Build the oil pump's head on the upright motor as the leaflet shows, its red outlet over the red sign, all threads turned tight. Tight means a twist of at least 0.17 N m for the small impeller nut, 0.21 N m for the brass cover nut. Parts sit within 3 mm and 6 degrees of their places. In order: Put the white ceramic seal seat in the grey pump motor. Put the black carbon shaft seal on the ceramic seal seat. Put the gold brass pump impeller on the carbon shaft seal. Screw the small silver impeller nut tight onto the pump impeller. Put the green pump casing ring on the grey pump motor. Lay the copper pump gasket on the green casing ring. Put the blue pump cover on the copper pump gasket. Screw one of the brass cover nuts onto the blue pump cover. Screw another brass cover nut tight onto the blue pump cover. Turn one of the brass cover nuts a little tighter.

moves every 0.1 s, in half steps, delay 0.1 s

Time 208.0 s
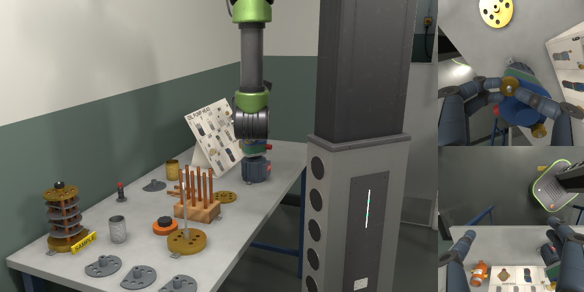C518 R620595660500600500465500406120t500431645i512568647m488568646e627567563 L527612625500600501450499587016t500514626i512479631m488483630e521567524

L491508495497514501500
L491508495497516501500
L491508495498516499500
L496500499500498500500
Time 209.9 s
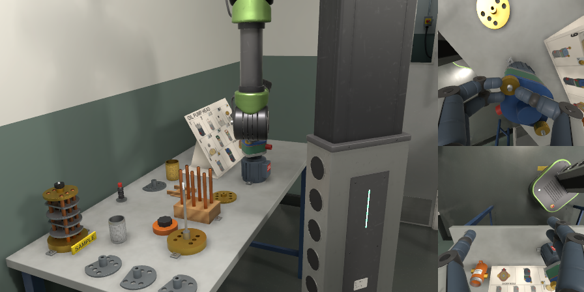C518 R619595660500600500465500406120t500431645i512568647m488568646e627567563 L527612625500600501455499589016t500514627i512478631m488483629e521567524

L489494494t500505501i500496500m500497500
L493480496t500512501i500492500m500492500
L495458496t500514502m500489500
L499438497i500496499m500490500
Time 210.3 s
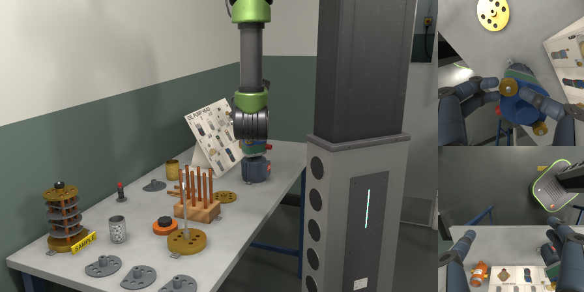C518 R619595660500600500465500406120t500431645i512568647m488568646e627567563 L526610624500600501455499589032t500523628i512472631m488476630e521567523

L501418498m500495500
L501402498498500499500m500499500
L501400498
L501410498
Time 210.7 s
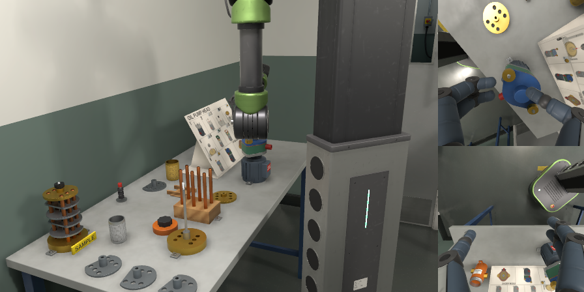C518 R619595660500600500465500406120t500431645i512568647m488568646e627567563 L526595624500600501455499589044t500531629i512470630m488469630e522567526

L501430498498500499500
L499448497
L499468497
hold
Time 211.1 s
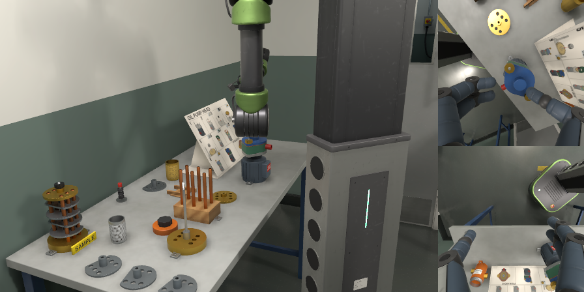C518 R619595660500600500465500406120t500431645i512568647m488568646e627567563 L526584624501600500455500589044t500531629i512470630m488469630e523568532

L501494498
hold
hold
hold
